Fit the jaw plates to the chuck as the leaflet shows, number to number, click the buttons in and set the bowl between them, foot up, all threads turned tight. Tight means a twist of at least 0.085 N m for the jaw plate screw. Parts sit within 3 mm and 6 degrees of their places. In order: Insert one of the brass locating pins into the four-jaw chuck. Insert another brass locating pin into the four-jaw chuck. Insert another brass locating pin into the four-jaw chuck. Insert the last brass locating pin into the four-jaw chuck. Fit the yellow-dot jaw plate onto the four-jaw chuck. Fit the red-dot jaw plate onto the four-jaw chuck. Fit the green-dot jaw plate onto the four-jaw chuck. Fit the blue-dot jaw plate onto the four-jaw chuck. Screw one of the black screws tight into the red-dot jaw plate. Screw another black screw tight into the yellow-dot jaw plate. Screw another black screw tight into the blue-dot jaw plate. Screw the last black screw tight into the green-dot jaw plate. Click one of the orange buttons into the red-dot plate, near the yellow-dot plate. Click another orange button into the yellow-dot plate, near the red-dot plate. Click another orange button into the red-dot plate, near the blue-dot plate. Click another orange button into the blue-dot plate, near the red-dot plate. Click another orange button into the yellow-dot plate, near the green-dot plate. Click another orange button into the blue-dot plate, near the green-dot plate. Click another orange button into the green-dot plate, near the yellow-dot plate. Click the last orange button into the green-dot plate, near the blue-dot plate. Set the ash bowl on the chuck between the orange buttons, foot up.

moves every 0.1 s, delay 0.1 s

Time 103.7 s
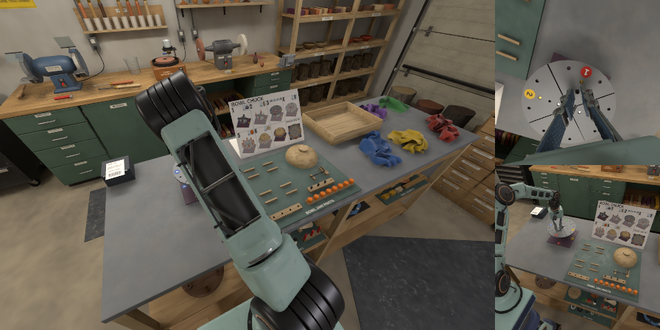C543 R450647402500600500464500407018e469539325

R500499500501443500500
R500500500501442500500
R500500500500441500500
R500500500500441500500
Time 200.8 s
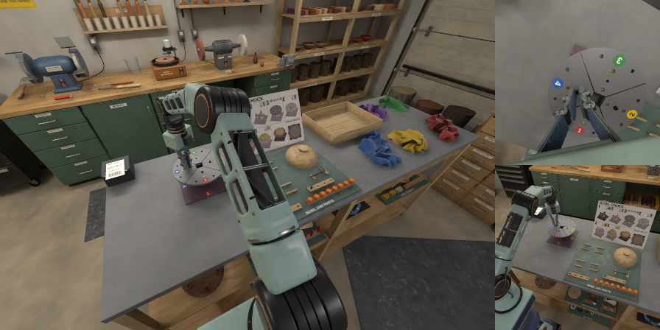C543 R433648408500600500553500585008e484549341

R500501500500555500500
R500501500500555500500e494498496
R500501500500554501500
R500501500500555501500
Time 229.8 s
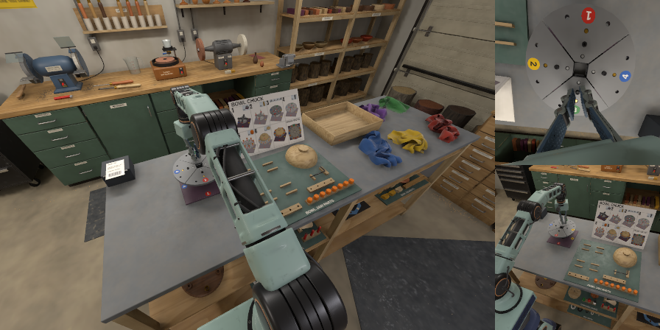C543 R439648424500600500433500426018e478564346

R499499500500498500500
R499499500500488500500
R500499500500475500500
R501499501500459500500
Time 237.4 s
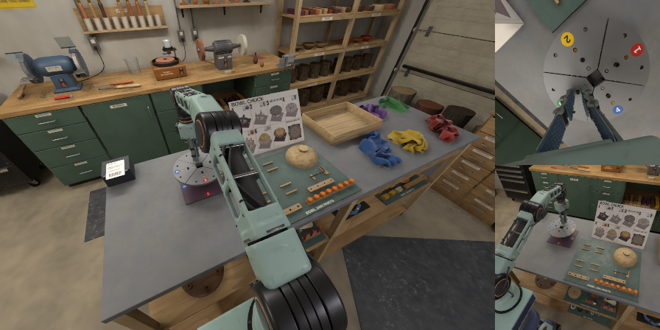C543 R439648424500600500515500401018e481565347

R500500500500441500500
R500500500500441500500
R500500500500442500500
R500500500500442500500
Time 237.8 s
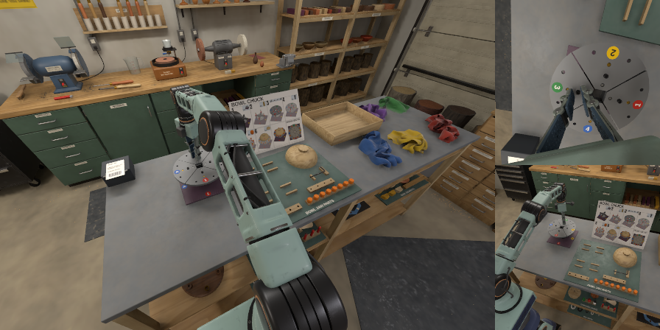C543 R439648424500600500580500440018e482565348

R500500500500442500500
R500501500500441499500
R500501500500441499500e506505503
R500500500500442500500
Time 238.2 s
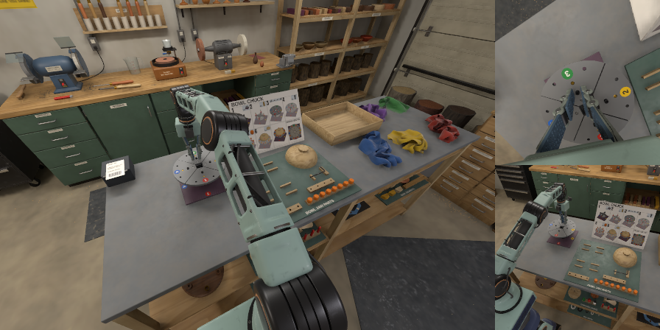C543 R439648424500600500594500533018e484566349

R501499500500442500500
R500500500500442500500
R499500500500443500500
R500500500500441500500
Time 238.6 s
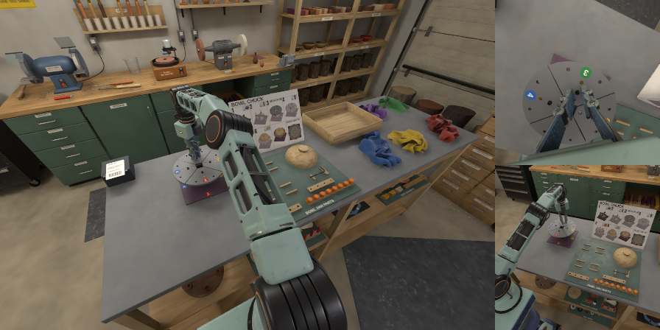C543 R439648424500600500536500593018e486567351

R501500500500441500500
R501500500500442500500
R500500500501441500500
R499500500501442500500
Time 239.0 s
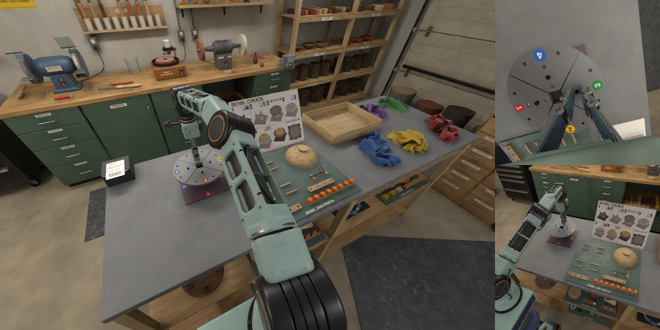C543 R439648424500600500452500587018e488568351

R500500501501444499500
R500500500500453499500
R500500500500467500500
R500500500500482500500e504504502
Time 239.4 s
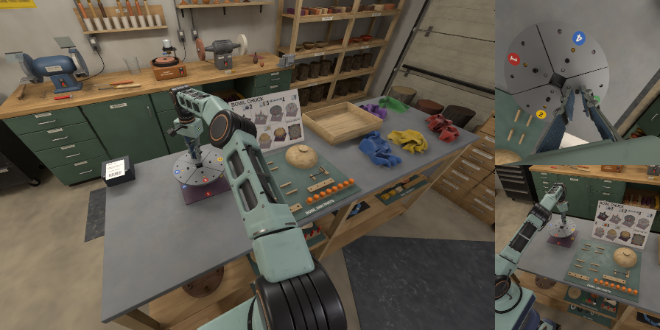C543 R439648424500600500405500531018e488569352

R500501500500494500482
hold
hold
hold
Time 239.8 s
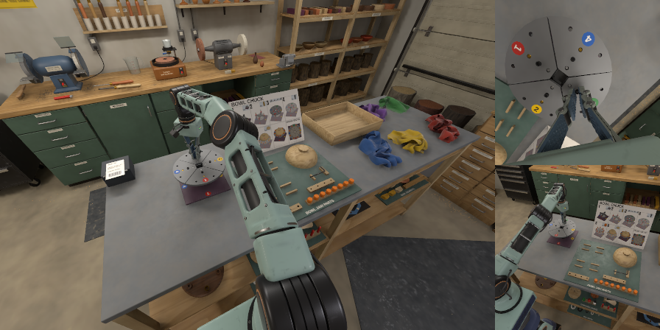C543 R439648424500600500402500521009e490569352

hold
hold
R500500500500502500500
R500500500500512500500
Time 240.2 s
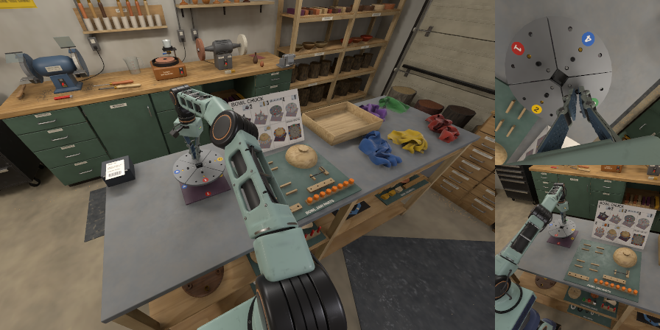C543 R439648424500600500402500521008e490569352

R500500500500524500500
R500500500500538500500
R500500500500549501500
R499500500500554501500
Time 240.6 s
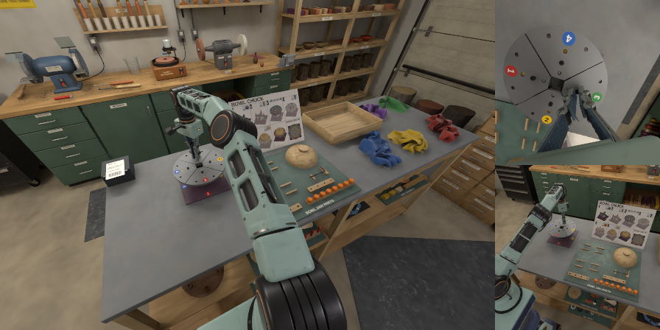C543 R439648424500600500421500561008e489569352

R499500500500555500500
R499500500500556500500
R499500501500556500500
R499500501500556501500
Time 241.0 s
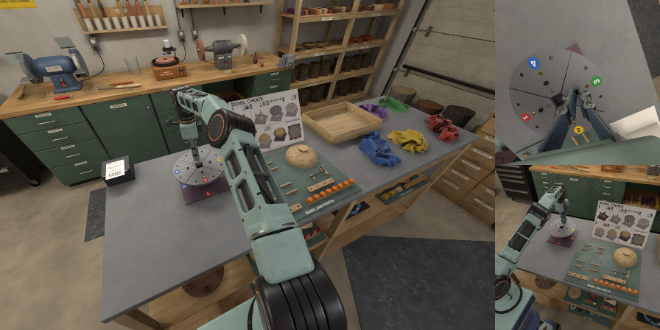C543 R440648424500600500491500600008e487567351

R499500501500555501500
R498500501500555501500
R498500502500555500500
R499500502500556500500e497501499
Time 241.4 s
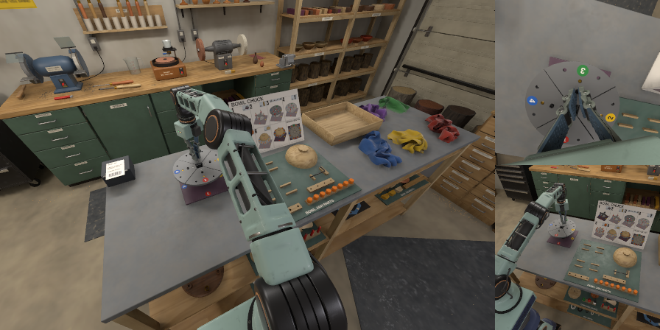C543 R440648424500600500567500574008e486566350

R499500502501555500500
R499500502501555500500
R499500502501555500500
R500500502501555500500
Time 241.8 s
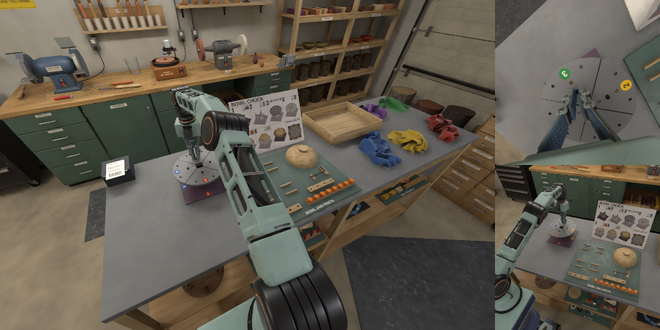C543 R439649424500600499600500500008e484566350

R500500502501555500500
R500500502501555500500
R500500502501555500500
R501500502500556500500
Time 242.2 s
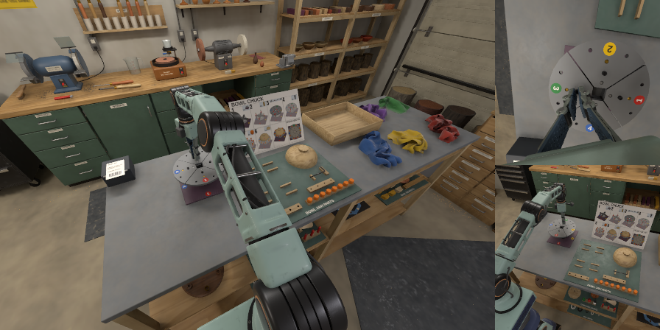C543 R439649424500600500568500427008e482565348

R501500502500555500500
R501500501501555500500e499497500
R501500501501554500500
R501500501500545500500
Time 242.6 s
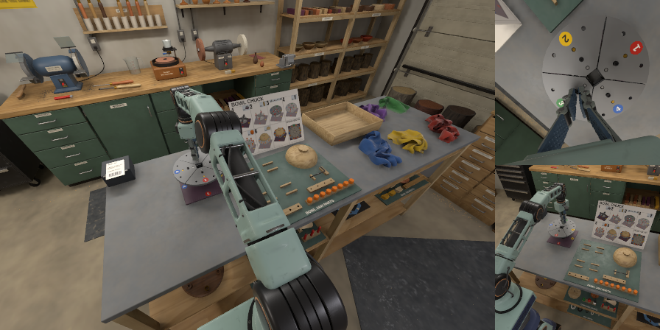C543 R439648424500600500493500400008e480565347

R500500501500532500500
R500500501500518500500
hold
hold
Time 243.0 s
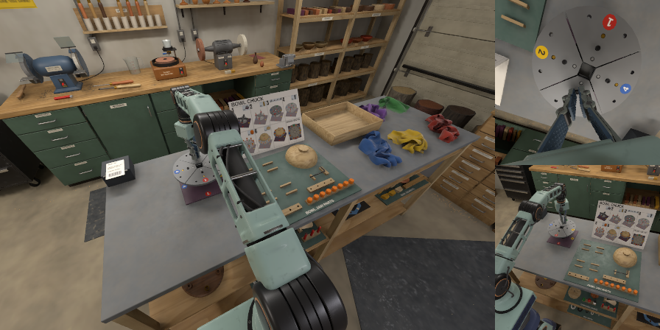C543 R439648424500600500454500411009e480564347

R500500500500500500511
hold
hold
hold
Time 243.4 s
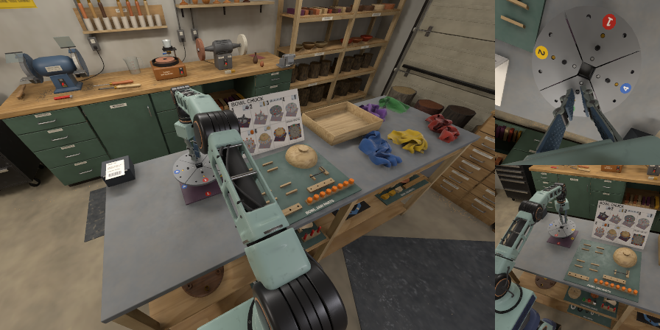C543 R439648424500600500454500411020e480564347

hold
hold
R500489500
R504480500500500500514
R522481498500497500500
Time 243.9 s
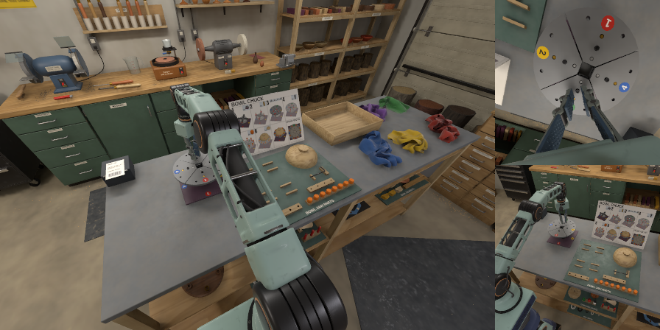C543 R439645424500600500454500411020e480564347

R543490495500493499500
R558496494500491500500
R563501494500491500500
R563504494500491500500
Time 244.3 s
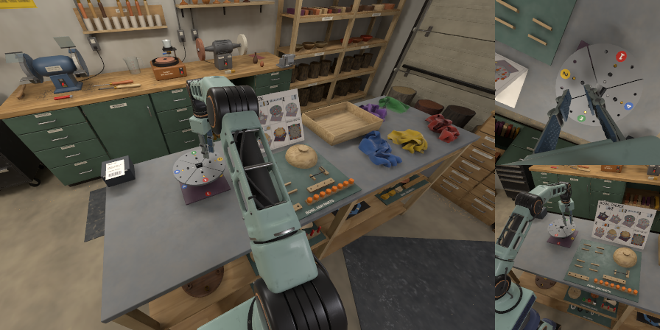C543 R459641422500600500463500407034e489549344

R563505494500491500500
R563506494499491499500e536484496
R564507494499491499500
R562508495500491500500
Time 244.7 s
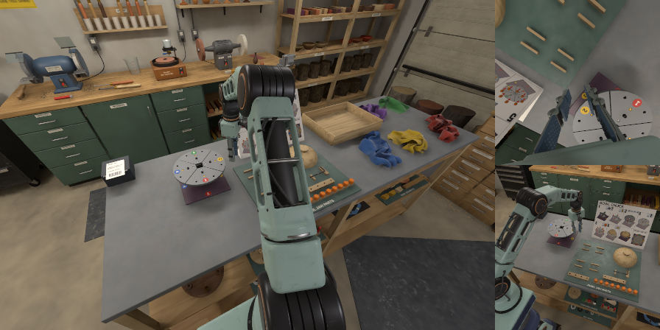C543 R486644420500600500476500403034e505539341

R564508494500490500500
R563508494500490499500
R563509494500491499500
R563509494499491499500
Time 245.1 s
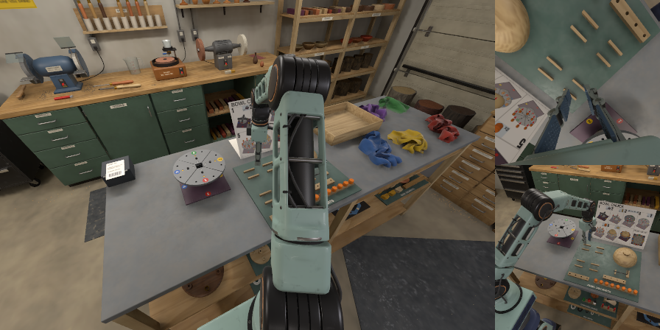C543 R514648417500600501491501400034e519535339

R564508495499491500500e534504497
R564509495500491500500e535506497
R563509494500491500500e533507496
R563509494500491499500e533509497
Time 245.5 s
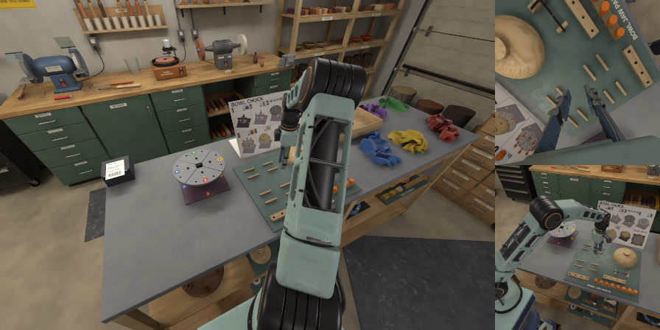C543 R541651414499600500505500400034e534536338

R563508495500491499500
R564509494500491499500
R563509494500491500500
R564509494500491500500
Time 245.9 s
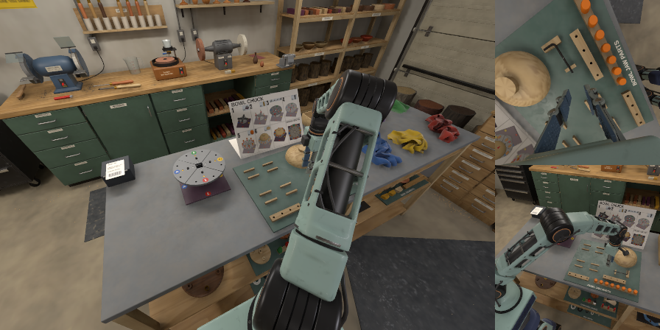C543 R569655411500600500518500402034e548541336

R564508495500491499500
R563508495501491499500
R563509494501491500500
R561509494500491500500
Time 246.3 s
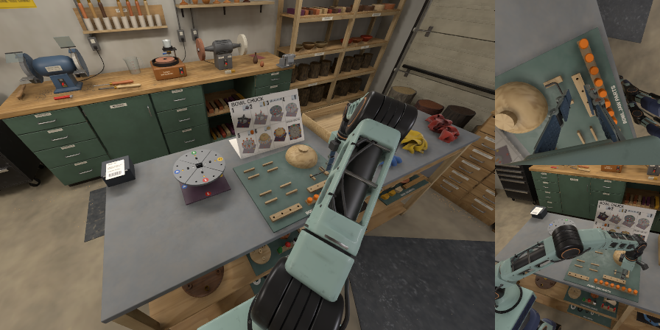C543 R593658409500600500530500405034e561551335

R556508495500492499500
R543506496500494499500
R528503497500496499500
R513501499
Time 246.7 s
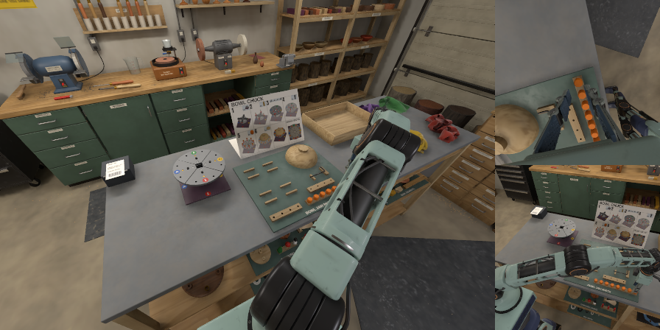C543 R618662406499600500542500409034e571566335

hold
hold
R500500501
hold
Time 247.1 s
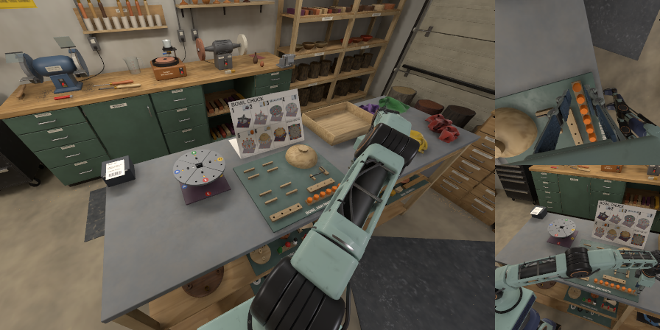C543 R620662406500600500543500410034e572569335

hold
hold
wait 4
R500508500
R500516501
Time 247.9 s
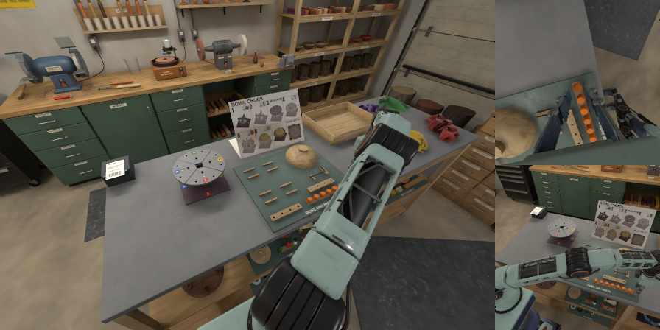C543 R620662406500600500543500410034e572569335

R500520501
R500517501
R500510500
hold
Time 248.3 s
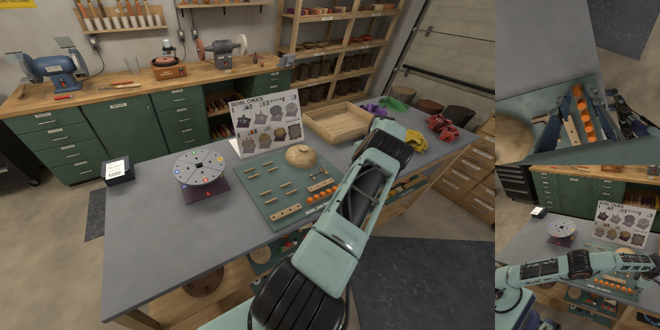C543 R620669406500600500543500410034e573573336

hold
R500500500500500500476
hold
hold
hold
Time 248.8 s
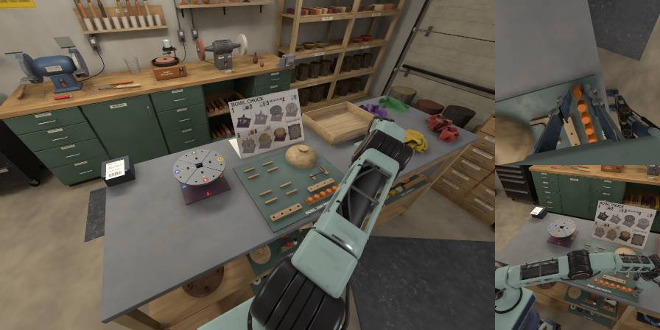C543 R620670406500600500543500410028e573573337

hold
hold
hold
hold
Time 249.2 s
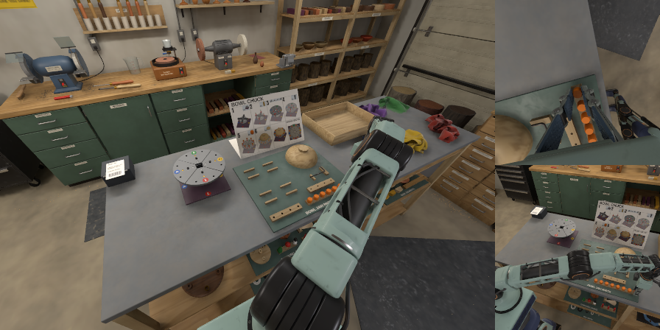C543 R620670406500600500543500410021e573573337

R500488500
R496477500e500483494
R480471498500499500500
R460474496500498500500
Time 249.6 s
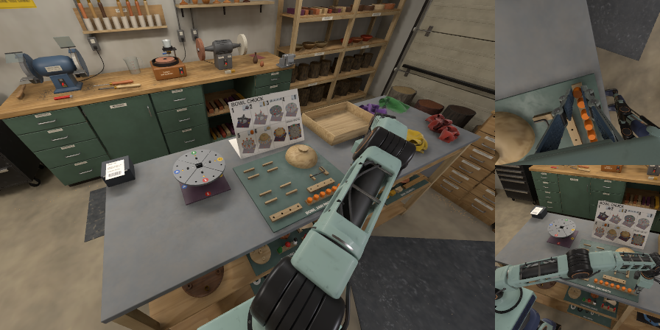C543 R619665406500600500543500410021e573570335

R444480496500497500500
R437487496500497500500
R434491495499497501500
R433491494499497501500
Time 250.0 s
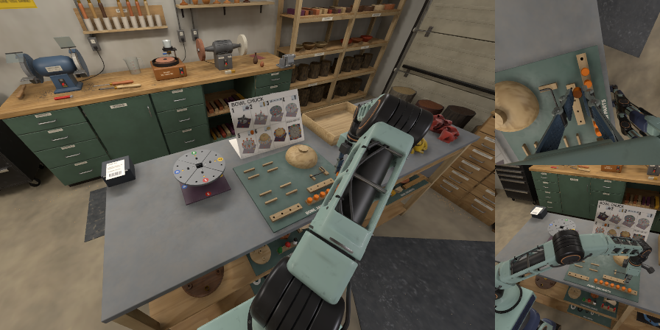C543 R598657405501600501546500411021e564549332

R434490494499497501500e474473494
R434490495e474476494
R435490495500498501500e473479495
R435491495500497501500e472481496
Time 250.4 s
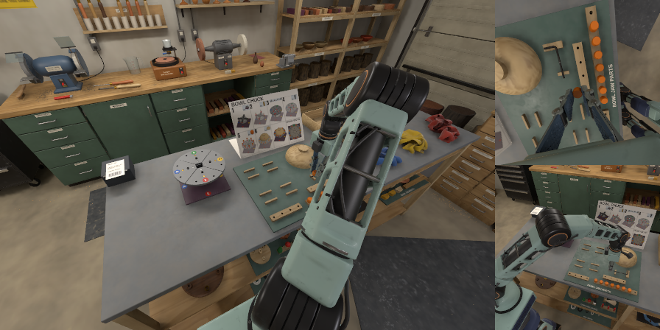C543 R569652403500600500549500413021e552535329

R435491495499497501500e472484497
R435490495499497500500e472486498
R434490495499497500500
R434490495500497500500
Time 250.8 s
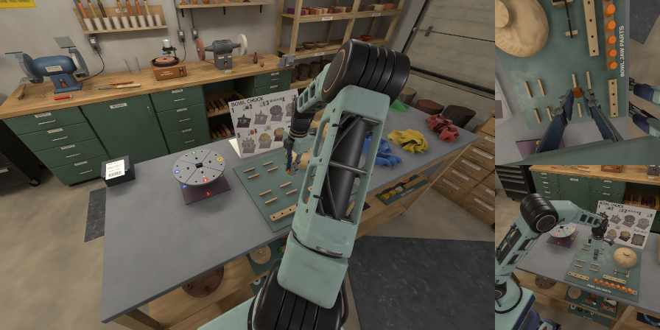C543 R541648401500600500553500415021e539528328

R435491495500497501500
R436490495500498501500
R434490495500498501500
R435490495500497500500e476499501
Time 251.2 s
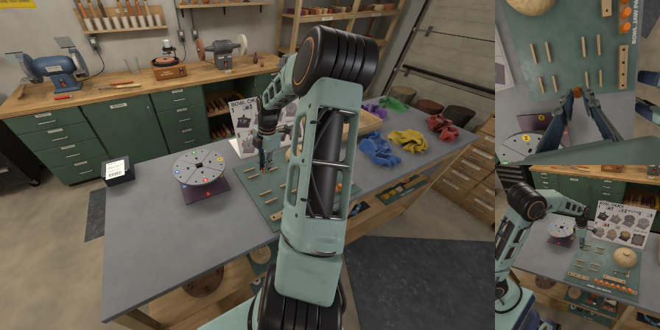C543 R512644399500600500556500417021e526524327

R435490495500497500500
R437491495500497501500
R437491496500497501500
R441491495
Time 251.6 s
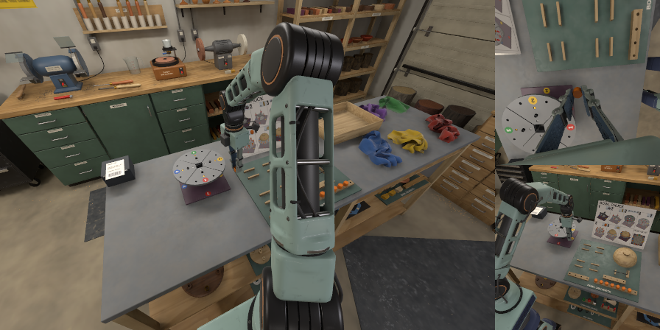C543 R487640397501600500559500419021e514523327

R455493497500498500500
R471496498
R486498499
R496499500500500501500
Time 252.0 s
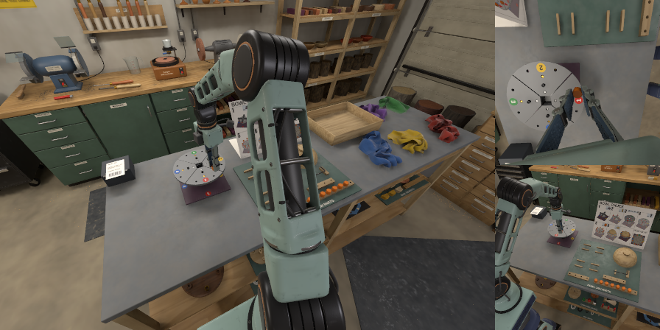C543 R464636396501600500562500421021e505526329

hold
hold
R500500500
hold
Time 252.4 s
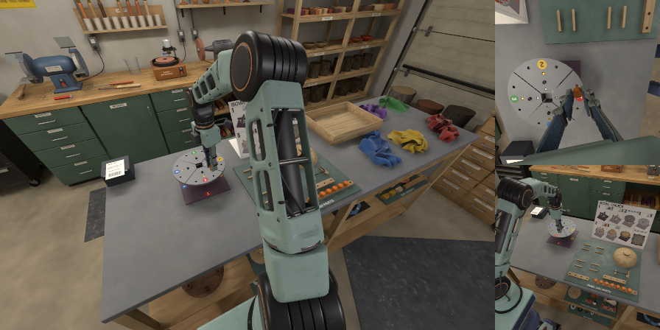C543 R463636396500600500562500421021e505526329

hold
hold
R500509501
R500517501
R499520501
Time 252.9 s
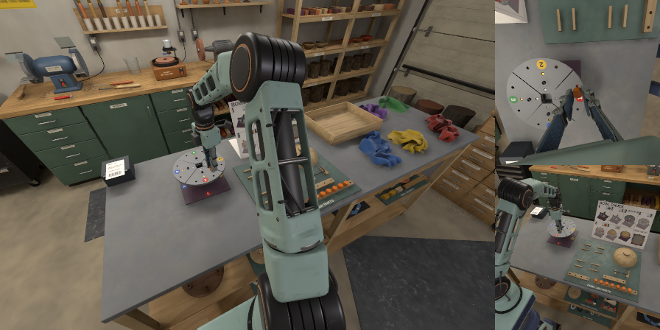C543 R463638396500600500562500421021e504526330

R499518501
R500515500e502506507
R500511500
R500506500
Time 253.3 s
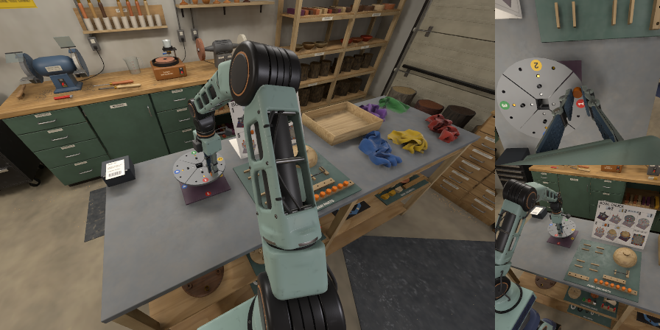C543 R463645396500600500562500422021e504529333

hold
hold
R500505500
R500510500
R500514500
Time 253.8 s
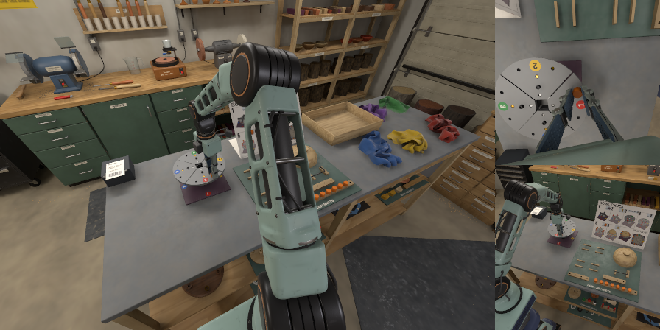C543 R462647396500600500562500421021e504530334

R500518500
hold
R499516500
R499508500
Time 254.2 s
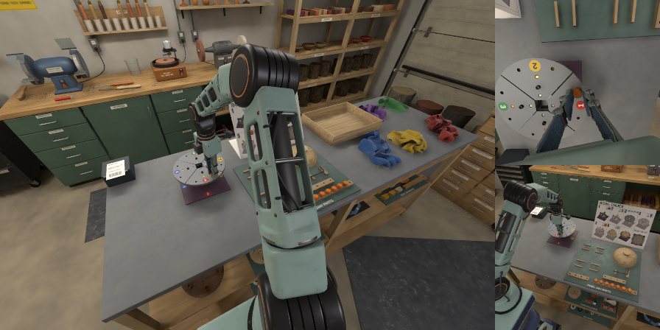C543 R462647397500600501562501421021e503530335

R499500500
R499498500
hold
hold
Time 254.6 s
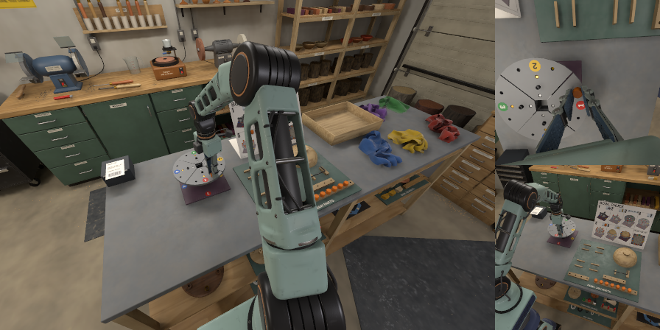C543 R463647396500600501562500421021e504530333

R499498500499500500513
hold
hold
hold
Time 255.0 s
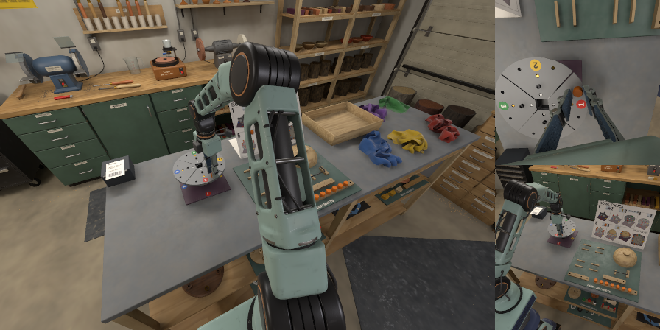C543 R462646396500600500562500422028e504530333

R501501500500500500500
hold
hold
hold
R500490500
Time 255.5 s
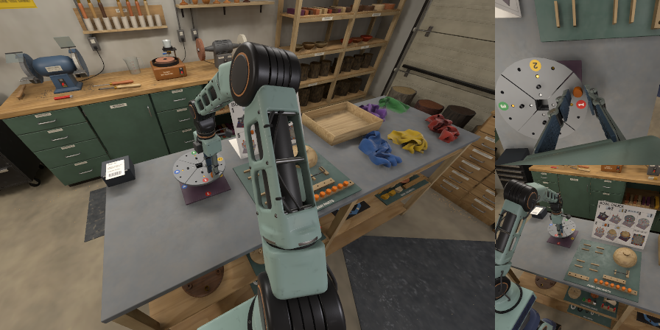C543 R463646396500600500562500422034e504530333

R503480500
R520479500500501500500
R539487502
R554498503500502500500
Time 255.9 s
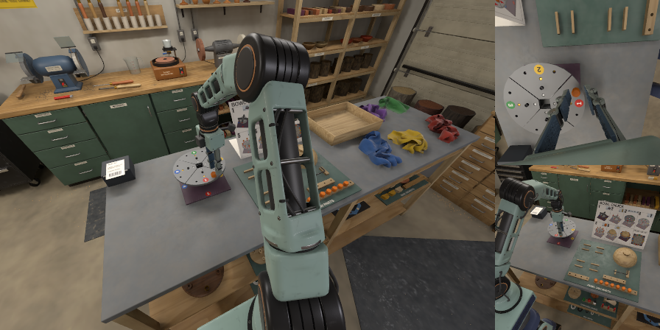C543 R469639396500600500561500421034e506526330

R559506503500503500500e528495496
R562510503499503500500
R562510504499502500500
R563511504500502499500
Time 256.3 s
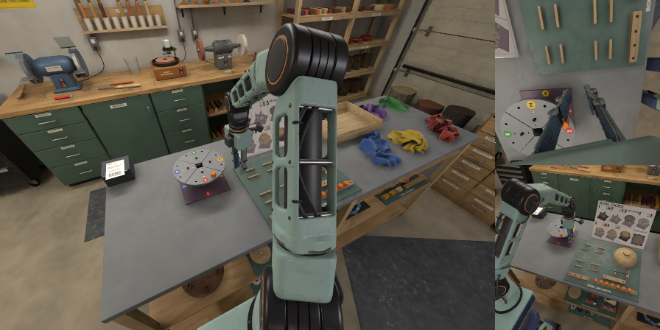C543 R494642398500600500558500419034e518523327

R562511503500503499500
R562511503500503500500
R561511503500502500500e529506501
R562510504500502499500e530508501
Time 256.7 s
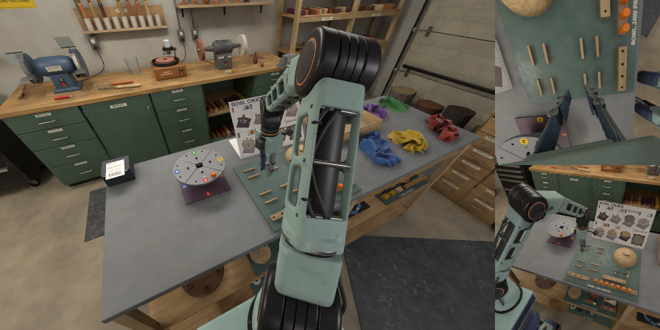C543 R521646399499600500555500417034e529524327

R562510504500503499500
R562511503500503500500
R562511503500503500500
R562511504
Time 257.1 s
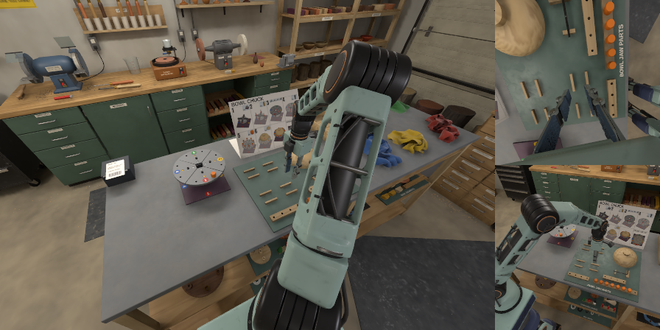C543 R548651400499600500552500415034e541529328

R562511504501502499500
R562510503501503499500e529519502
R563510503500503499500e530523502
R563511503500503500500
